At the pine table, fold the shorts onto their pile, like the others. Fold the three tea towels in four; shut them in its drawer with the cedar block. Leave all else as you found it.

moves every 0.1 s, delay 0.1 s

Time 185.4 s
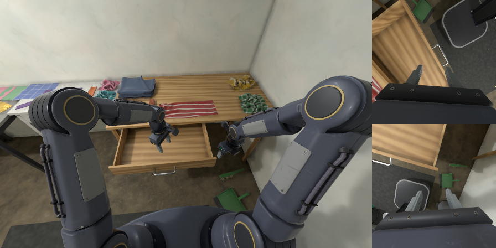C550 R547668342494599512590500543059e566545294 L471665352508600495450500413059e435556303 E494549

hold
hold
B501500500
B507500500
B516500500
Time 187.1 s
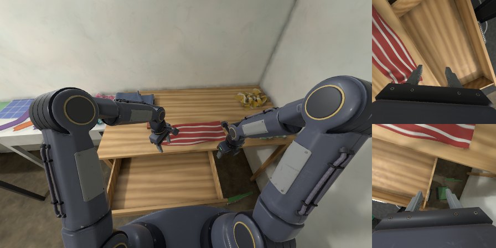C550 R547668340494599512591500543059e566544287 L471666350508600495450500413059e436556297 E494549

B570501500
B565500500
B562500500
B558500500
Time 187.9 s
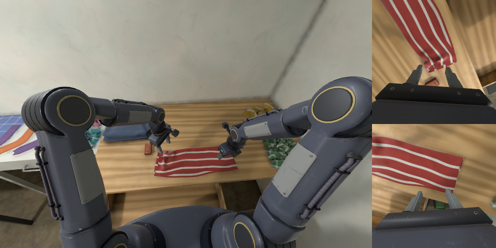C550 R547667337494599512590500543059e567543286 L471665348508600496450500413059e435554297 E494549

B519500500
B511500500
L500500498
hold
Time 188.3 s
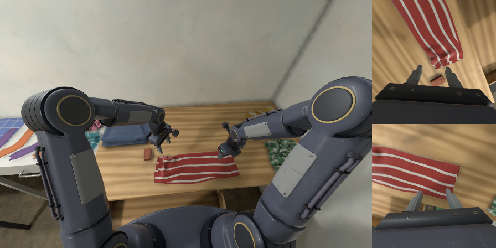C550 R547667337494599512590500543059e567543286 L471665348508600495450500413059e435554297 E494549

hold
R498502497 L502501500500502500500
R496503495500501500500 L506502503500504500500
R493504491501503500500 L512504505500507499500
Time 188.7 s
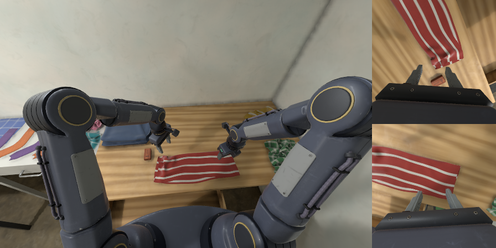C550 R547667337494599512591500543059e567543287 L472665348508600495449500414059e435554298 E494549

R490505488502504501500 L518505507499511499500
R487508486502505501500 L522507509499514499500
R485510485502505500500 L525509509499516499500
R483511485502506500500 L527512508500517499500
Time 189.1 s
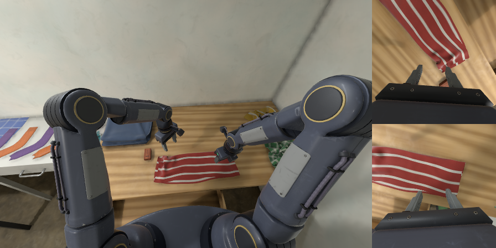C550 R542670332494599515593500536059e561542288 L481667353508599492433500426059e440560304 E494549

R482512486502506501500 L526513506500517499500
R481514487502506501500 L527514504499517499500
R481515489502505500500 L525514503499516499500
R479515491502505500500 L525516503500516499500
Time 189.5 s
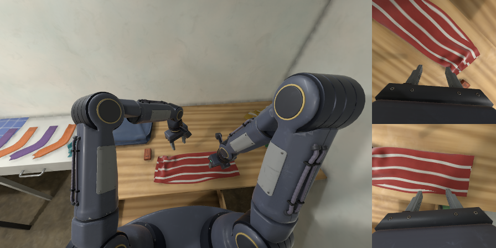C550 R534676328495598518596500528059e547543292 L492673355507599489417499444059e446568311 E494549

R479515493502506501500 L524516502500516499500
R479516495502506501500 L525518500499517499500
R478518496502506500500 L525520498499517500500
R476520497502506500500 L524523496500517500500
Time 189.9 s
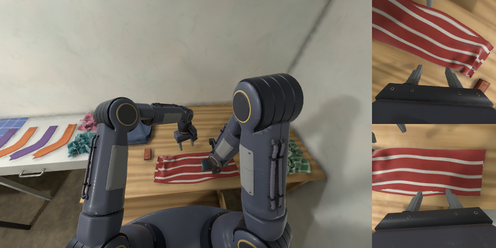C550 R526682326496598521598500520059e529547296 L502680356505599486406499465059e453576316 E494549

R476521496502506501500 L523524494500516499500
R477520497502506501500 L521524492500515499500
R480517498501505500500 L517521493500512500500
R485513498501504500500 L513515494500509500500
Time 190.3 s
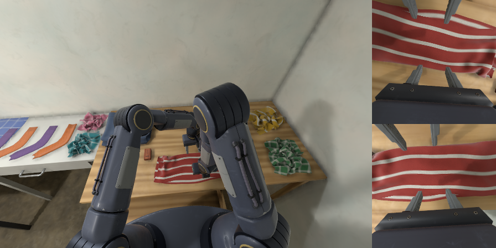C550 R517690326497597524599500511059e512555298 L511689354502599485401500485059e461585319 E494549

R491509498 L508510495500506500500
R495505498 L504505497
hold
hold
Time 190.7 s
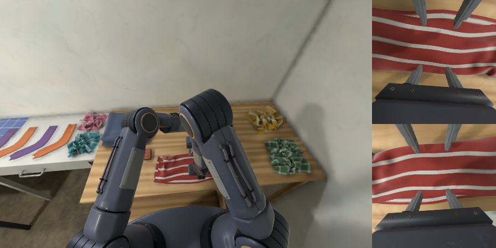C550 R514692326498597524600500510059e508557298 L513692353501599485400500491059e463587319 E494549

L499501498
hold
hold
R500500499 L499500499
R500500500
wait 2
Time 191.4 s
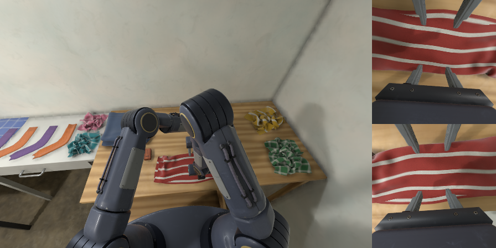C550 R515692326498597524600500510059e509557299 L513692353501599485400500491059e463587319 E494549

hold
R499505499 L500504498
R499510500 L500509497
R499514500 L500514497
R500516500 L500516497
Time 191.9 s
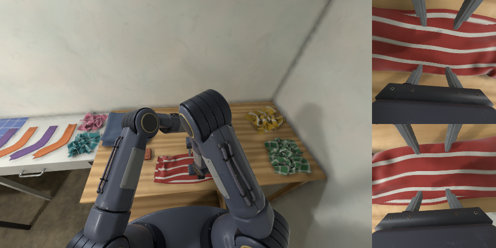C550 R514694326498597524600500510059e507560301 L513694353501599484400500491059e463589320 E494549

R500513499 L500513498
R500508499 L499508498
R499505499 L500505498
R499505498 L500505498
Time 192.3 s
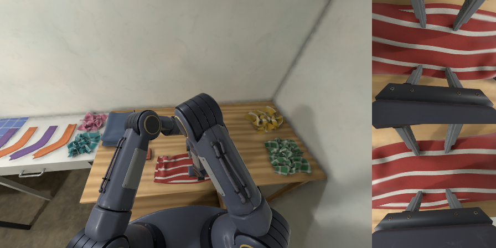C550 R514698327498597524600500510059e505564303 L513699352501599484400500491059e464591320 E494549

R499505498 L500506499
R500504499 L499505499
hold
L499503498500500500503
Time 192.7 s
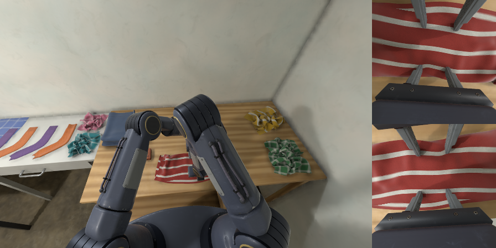C550 R514699327498597525600500510059e505565304 L513700353501599485400500491058e464592321 E494549

L499503498500500500503
L499503498500500500503
L499503498500500500503
L499503498500500500497
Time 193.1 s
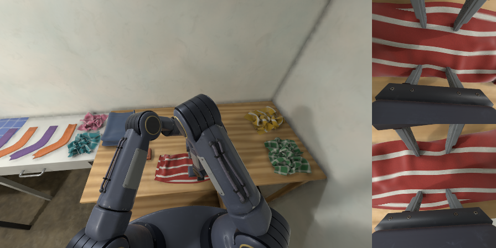C550 R514699327498597524600500510059e505565304 L513700353502599485400500491061e464592321 E494549

hold
hold
L499503498500500500509
hold
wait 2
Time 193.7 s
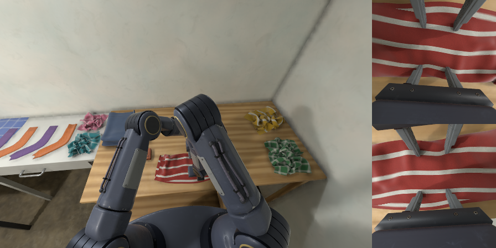C550 R514699327498597524600500510059e505565304 L513700353502599485400500491060e464592321 E494549

R500504498500500500494 L500503498500500500494
hold
hold
hold
hold
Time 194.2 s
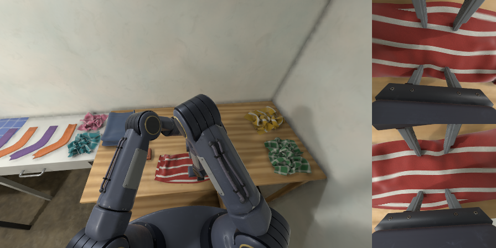C550 R514699327498597525600500510054e505565304 L513700353502599485400500491054e464592321 E494549

hold
R500504498500500500494 L499503498500500500494
hold
hold
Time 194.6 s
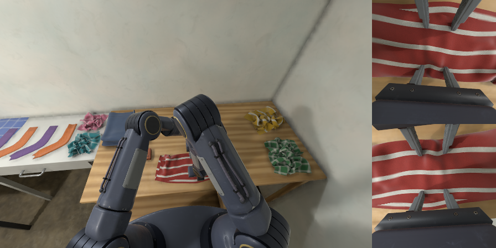C550 R514699327498597525600500510049e505565304 L513700353502599485400500491048e464592321 E494549

hold
R500504498499500500493 L500503498500500500494
hold
hold
R500504498500500500500
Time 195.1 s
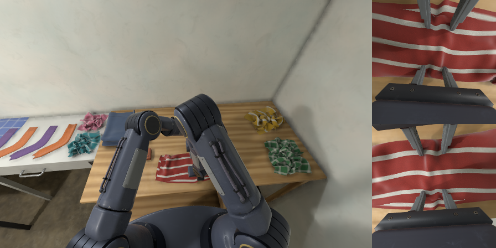C550 R514699327498597524600500509042e505565304 L513700353502599485400500490043e464592321 E494549

R500504498500500500494 L499503498500500500494
hold
hold
hold
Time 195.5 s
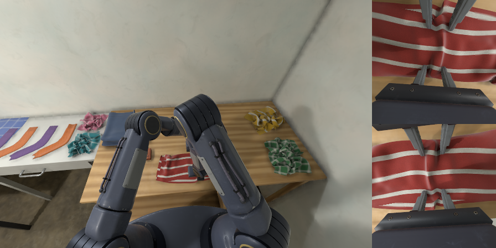C550 R514699327498597524600500509037e505565304 L513700353502599485400500490037e464592321 E494549

R500504498500500500494 L499503498500500500494
hold
hold
hold
R500504498499500500493 L500503499500500500494
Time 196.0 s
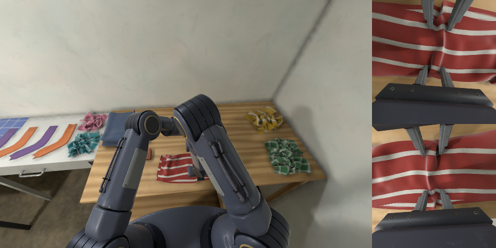C550 R514699327498597525600500509032e505565304 L513700353502599485400500490032e464592321 E494549

hold
R500504498500500500500
hold
R500504498500500500494 L499503498500500500493
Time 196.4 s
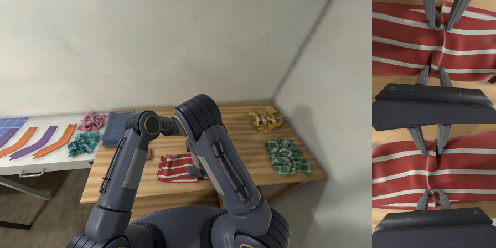C550 R514699327498597524600500509026e505565304 L513700353502599485400500491026e464592321 E494549

hold
hold
hold
R500504498500500500493 L500503499500500501494
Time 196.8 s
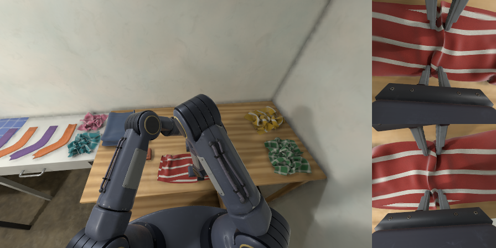C550 R514699327498597525600500509021e505565304 L513700353502599485400501491020e464592321 E494549

hold
hold
hold
R500504498499500500492 L499503499500500500493
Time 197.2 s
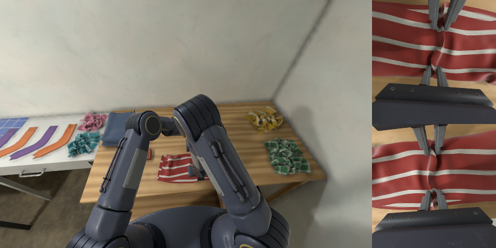C550 R514699327498597525600500509015e505565304 L513700353501599485400500491014e464592321 E494549

R500504498499500500492 L499503499500500500493
hold
R499504498500500500495
hold
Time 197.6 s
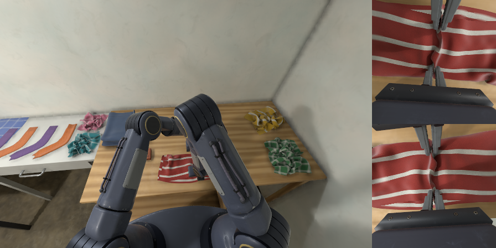C550 R514699327498597524600500509006e505565304 L513700353501599484400500491007e464592321 E494549

hold
hold
hold
hold
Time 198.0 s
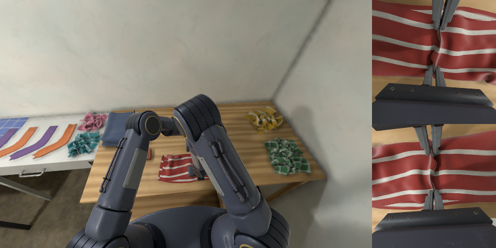C550 R514699327498597525600500509003e505565304 L513700353501599484400500491007e464592321 E494549

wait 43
R499502498 L500501499
R499500498 L500499499
R499495498 L500494499
R500489497 L500488498
R500484498 L500483498
R500482498 L500482498
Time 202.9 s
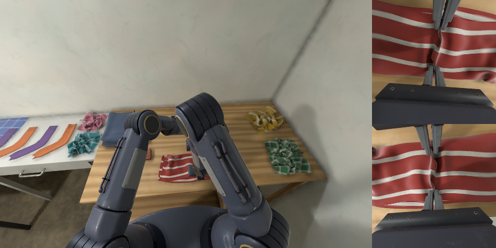C550 R514696326498597524600500509003e507560301 L513696352501599485400500491005e463589320 E494549

R499482499 L500481498
R500482499 L500481499
R500484498 L499483499
R500486498 L499486498
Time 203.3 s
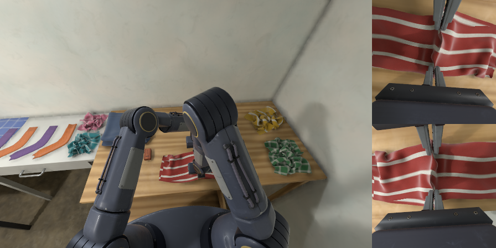C550 R514688327498597524600500509003e512553296 L513688352501599485400500490005e462584318 E494549

R499491499 L499491498
R500494499 L500494499
hold
hold
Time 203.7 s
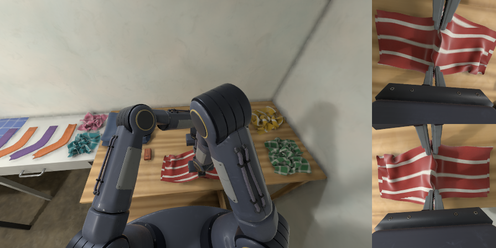C550 R514684327498597524600500509003e515550293 L513685352501599484400500491005e462582318 E494549

hold
hold
L499500498
R499499498 L499499498
R499496498 L499496499
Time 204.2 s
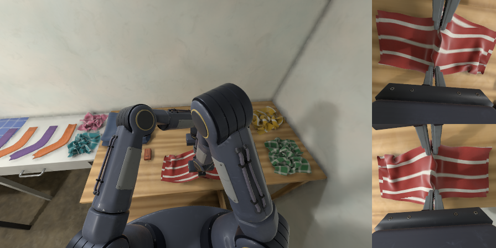C550 R514684327498597524600500509003e514550293 L513684352501599484400500491005e461582318 E494549

R500490499 L500490499
R500483499 L500483499
R500477499 L500476499
R500472498 L499472498
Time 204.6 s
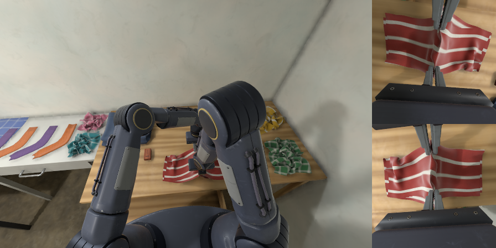C550 R514678327497597524600500509003e520545288 L513678352501599484400500491005e460579316 E494549

R500470498 L499470499
R500469499 L499469499
R500471499 L500470499
R500470499 L500469499
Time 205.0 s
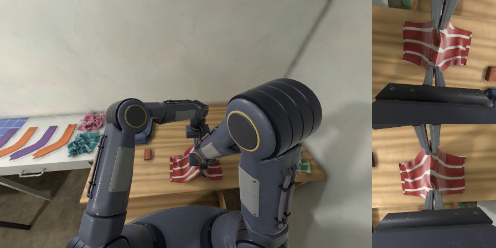C550 R515665327497597524600500509003e530538277 L513665353501599485400500491005e458572313 E494549

R500469499e527492488 L499470499
R500469499 L499470499
R500470499 L499470499
R500469499 L499469499
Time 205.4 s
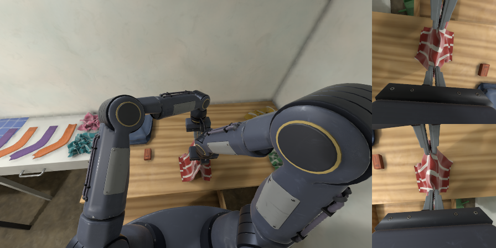C550 R515654327497597524600500509003e539535270 L512654353501599485400500491005e457568311 E494549

R500471498 L499471499
R500474498 L499475499
R500480498 L499481499
R500486498 L499487499
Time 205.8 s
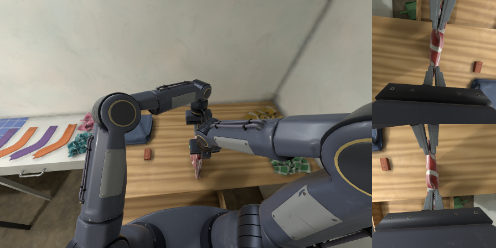C550 R515642327497597524600500509003e550533263 L512642353501599485400500491005e456564308 E494549

R499493498 L499493498
R499497498
hold
hold
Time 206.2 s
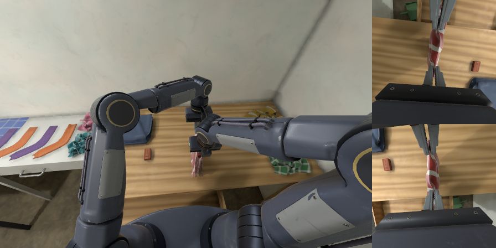C550 R515639328498597524600500509003e553533261 L512639353501599484400500491005e456563307 E494549

hold
R500500497
hold
hold
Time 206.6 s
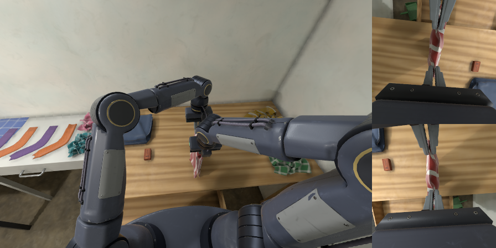C550 R515640327498597524600500509003e553533261 L512639353501599484400500491005e456563307 E494549

R499500497
hold
hold
hold
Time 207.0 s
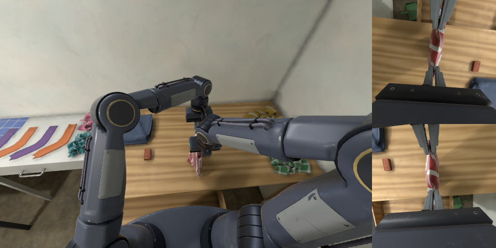C550 R515640327498597524600500509003e553533261 L512639353501599484400500491005e456563307 E494549

B498500500
B491501500
B480501500
R500499495 B467502500
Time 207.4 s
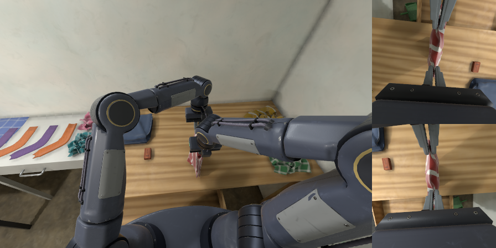C550 R515640327498597524600500509003e553533259 L512640353501599484400500490005e456563305 E494549

B455503500
L500500497 B446504499
B439504499
B434504500
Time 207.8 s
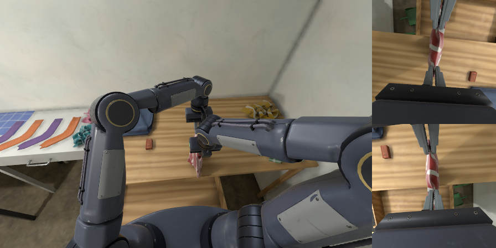C550 R515640327497597524600500509003e554533260 L512639353501599484400500491005e456563306 E494549

B431504500
B431504500
B432504499
B436504499
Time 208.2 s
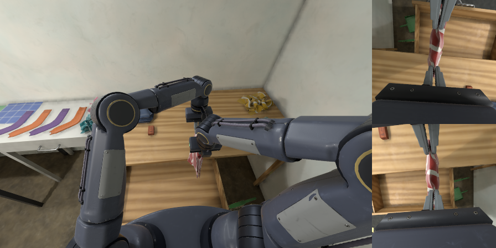C550 R515639327498597524600500509003e553533261 L512639353501599485400500491005e456563307 E494549

B440504500
B449503500
B454502500
B468502500
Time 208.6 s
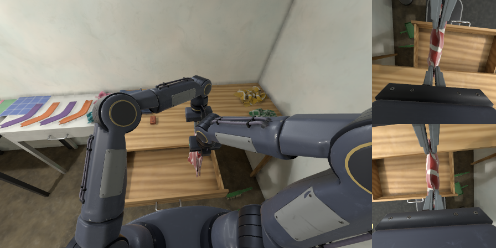C549 R514639331498597525600500509003e551534268 L512639357501599485400500491005e456566314 E494549

B484501500
hold
hold
hold
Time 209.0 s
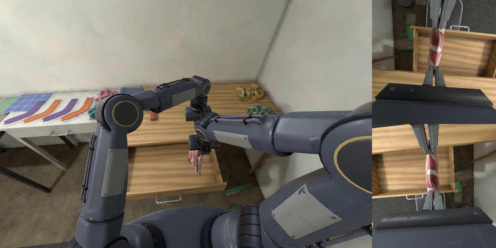C549 R514640331498597524600500509003e550534267 L512640358501599484400500491005e456566313 E494549

hold
hold
hold
hold
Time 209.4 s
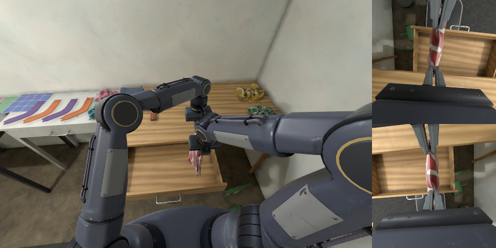C549 R514640331498597524600500509003e550534267 L512640357501599484400500491005e456566313 E494549

hold
hold
hold
hold
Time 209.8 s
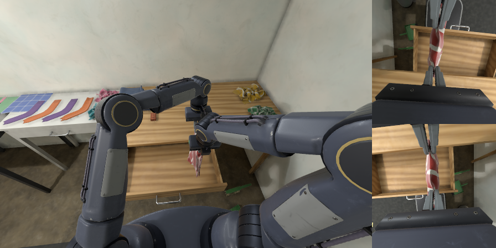C550 R514640331498597524600500509003e550534267 L512640357501599484400500491005e456566312 E494549

hold
hold
hold
R502503500 L502503500
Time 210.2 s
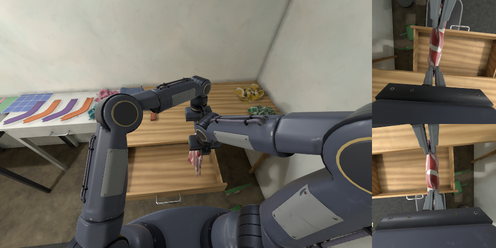C550 R514640331498597524600500509003e550534267 L512640357501599484400500491005e456566313 E494549

R506506501 L506506501
R512511504 L512511504501500500500
R517515506 L517515506
R520520508 L520520508501500500500
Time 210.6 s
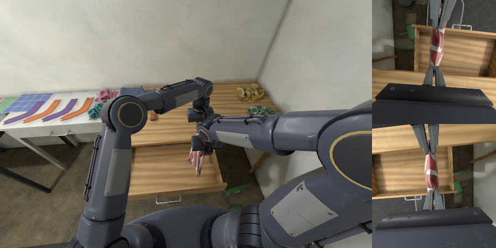C550 R519644333498597524600500509003e550534269 L516644359501599485400500490005e460570314 E494549

R522524508 L522523508502500500500
R523527507 L523526508
R522527506 L522527506502500500500
R521528504 L520528504
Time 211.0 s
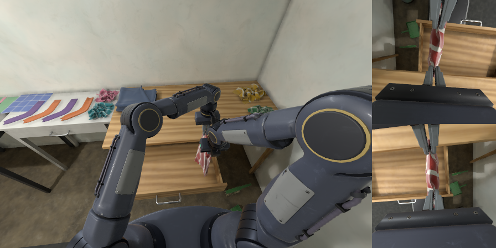C550 R528654336498597524600500509003e547536277 L526654362501599487400499490005e470579317 E494549

R519527502 L518527503502500500500
R516524501 L516525502
R513522500 L514522501
R512521500 L512521500
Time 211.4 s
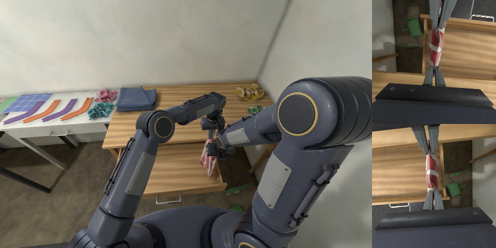C550 R534663337497597524600500509003e546538285 L532663363500599488400499490005e475585318 E494549

R511521500 L510521500
R508522500 L508522500
R505522499500499499500 L505522500500500499500
R500520499500499498500 L500520500501500498500
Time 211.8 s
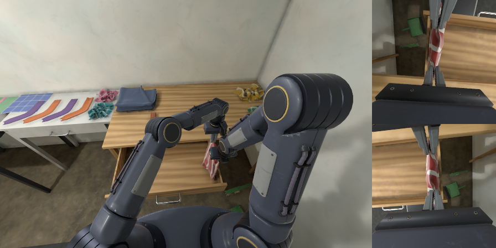C550 R539673338498597524600500510003e544543296 L536673364501599488400500491005e480594319 E494549

R496519498500500498500 L496519499501500497500
R493517498500500497500 L492517498501500497500
R490517498500500497500 L490516498500500497500
R486516498500500497500 L486515498500500497500
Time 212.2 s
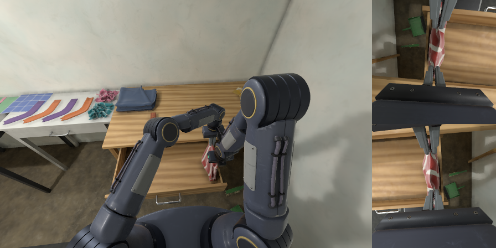C550 R537679337501597524599497510003e538547302 L535680363504599488400503491005e478595320 E494549

R482515497501500497500 L483515497501500496500
R480513496501500496500 L480514497501500496500
R480512496501500496500 L479512497501500497500
R480513497500500497500 L479512497500500497500
